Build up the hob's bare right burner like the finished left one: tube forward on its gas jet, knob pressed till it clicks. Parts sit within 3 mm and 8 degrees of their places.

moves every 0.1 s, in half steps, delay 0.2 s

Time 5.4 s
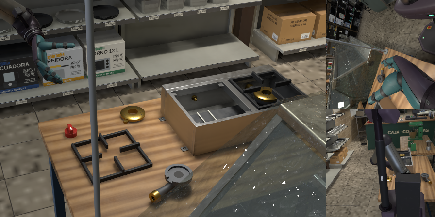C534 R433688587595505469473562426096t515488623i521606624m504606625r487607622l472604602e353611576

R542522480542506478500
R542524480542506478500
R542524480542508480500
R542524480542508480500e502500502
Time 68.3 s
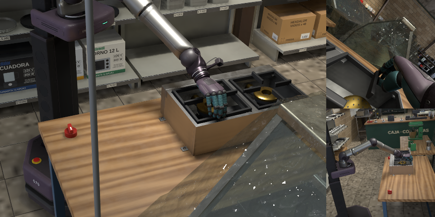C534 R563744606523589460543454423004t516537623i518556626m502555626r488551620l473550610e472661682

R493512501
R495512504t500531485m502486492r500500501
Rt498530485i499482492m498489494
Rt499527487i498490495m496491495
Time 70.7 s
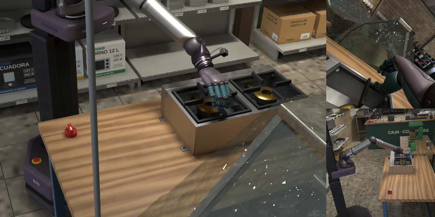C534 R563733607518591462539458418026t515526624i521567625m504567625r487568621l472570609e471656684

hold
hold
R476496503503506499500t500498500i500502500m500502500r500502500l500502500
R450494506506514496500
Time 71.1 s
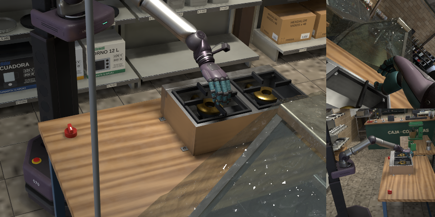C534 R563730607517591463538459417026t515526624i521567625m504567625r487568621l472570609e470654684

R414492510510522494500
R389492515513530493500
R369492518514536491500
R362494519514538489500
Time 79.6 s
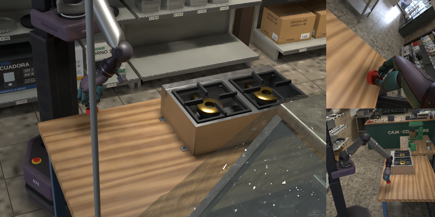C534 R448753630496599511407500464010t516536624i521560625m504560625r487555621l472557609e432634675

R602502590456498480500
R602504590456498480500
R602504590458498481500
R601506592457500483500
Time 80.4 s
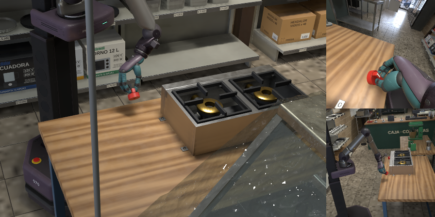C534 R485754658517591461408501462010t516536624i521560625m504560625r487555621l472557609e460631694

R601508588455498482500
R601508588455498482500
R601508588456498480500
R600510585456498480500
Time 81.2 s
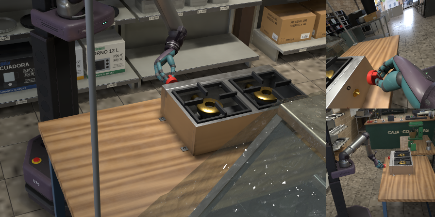C534 R521756686534554423409500460010t516536624i521560625m504560625r487555621l472557609e492653721

R524526488493498496500
hold
R501504498t500509497m500496498
hold
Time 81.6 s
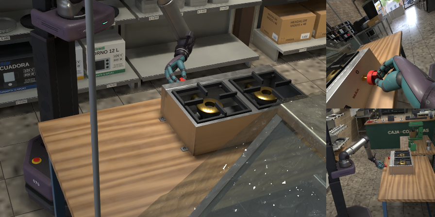C534 R531762687537543417409500459010t516536624i521560625m504560625r487555621l472557609e498666727

hold
R498498499
hold
hold
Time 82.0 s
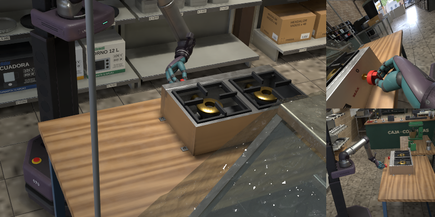C534 R532762687538543418409500459010t515535624i521560625m504560625r487555621l472557609e498667728

R496498498
hold
R496498498
hold
R496498498
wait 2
R502496487497502501500
R506496479498502504500
R509496473
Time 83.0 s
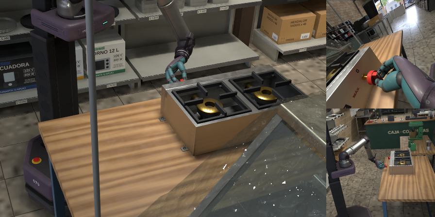C534 R531762687538543418409500459010t515535624i521560625m504560625r487555621l472557609e498666727

R507498477
R506498479
R506498480
R507498481
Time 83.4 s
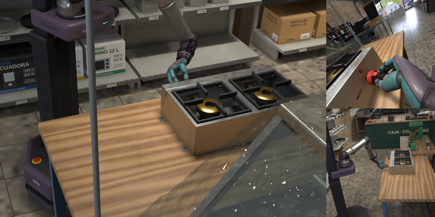C534 R533762682536543417409498459010t515535624i521560625m504560625r487555621l472557609e498667726

R506498483
hold
hold
hold
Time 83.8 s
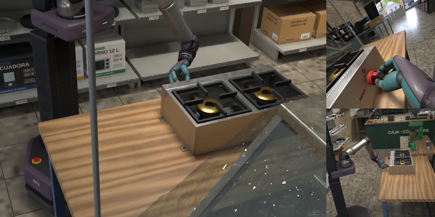C534 R535762679536543417409498459010t515535624i521560625m504560625r487555621l472557609e498668725

R500498491t501512496m500496498
R504498484t501515495i500492497m500495497
R506498479
R509498473t502515495m501495498
R511498470498500499500
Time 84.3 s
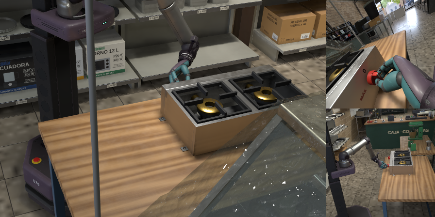C534 R535762679536543417409498459009t515535624i521560625m504560624r487555621l472557609e498668724

R512498468t502516494m501496499
R512498468
hold
R507500477
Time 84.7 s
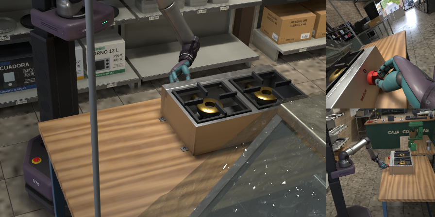C534 R535762679535543417408498460009t514535624i521559624m504560624r487555621l472557609e498669724

R504500488
R500500496
R495500502
R494498504
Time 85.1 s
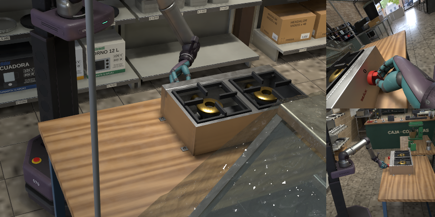C534 R535762679535542417408498460009t514535624i521559624m504560624r487555621l472557609e498669724

R493498505
hold
hold
R495498502t501512496i499494498m500497499
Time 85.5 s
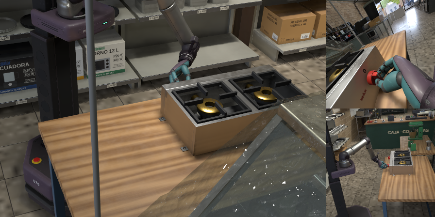C534 R535762679536542417409498460009t515535624i522559625m504560625r487555621l472557609e498668724

R496498498t500504499i500498500m500499500
Rt500499500i500501500m500501500r500501500l500501500
R495498502
R487498516t500498500i500503500m500503500r500503500l500503500
R478498538t500501500i500501500m500501500r500501500l500501500
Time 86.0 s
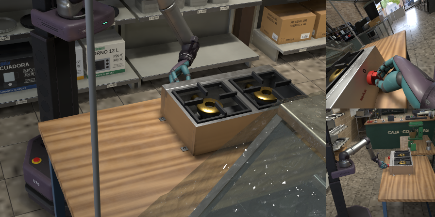C534 R535762679536542417409498460012t515533624i522560625m504561625r487555621l472558609e498668724

R466492566t500493500i500507500m500507500r500511500l500510500e501482534
R459482585t500480500i500519500m500517500r500522500l500519501
R456460590t500478500i500521500m500517500r501521500l500523500
R460440583m500515500l500517499
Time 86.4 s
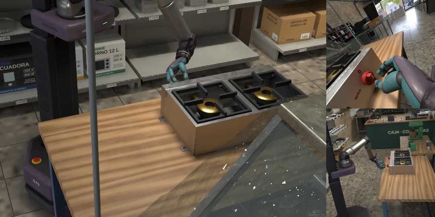C534 R531762686536542417409498459021t515529624i522565625m504565625r487562622l472564610e498667727

R467436564r500509500l501509499
R477444544l501504499
R485466524
Rl500501500
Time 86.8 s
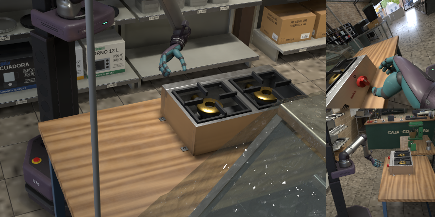C534 R525753700536542417409498459058t515510624i522583625m504583625r488582622l472586609e496659733

R496494503
hold
hold
hold
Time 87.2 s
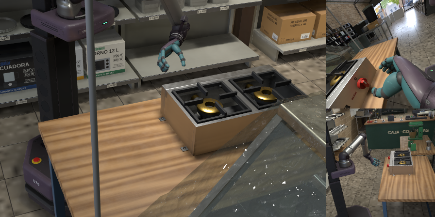C534 R524750702536542417409498459059t515509624i522584625m504584625r487584622l473587609e495655734

hold
hold
hold
hold
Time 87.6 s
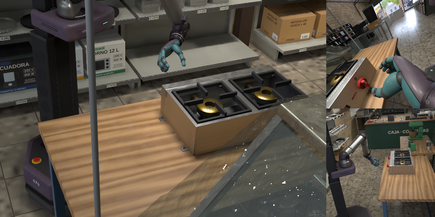C534 R524750702536542417409498460059t515509624i522584625m504584625r487584622l473587609e495655734

hold
hold
hold
hold
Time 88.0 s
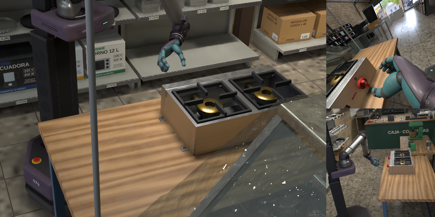C534 R524750702536542417409498460059t515509624i522584625m504584625r487584622l473587609e495655734

done
